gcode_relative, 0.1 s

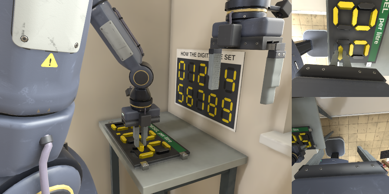R 421 -170 277, 0 0 -100, 0 -100 0, 110. L 357 126 50, 2 9 -100, 100 -7 1, 13. Base. Camera 102 -439 360, 42 87 -25, 90 -44 0

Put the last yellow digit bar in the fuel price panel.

T2 G91 G1 X-2.8 Y0.8 Z-3.9 A0.0 B0.0 C0.0 S0.0
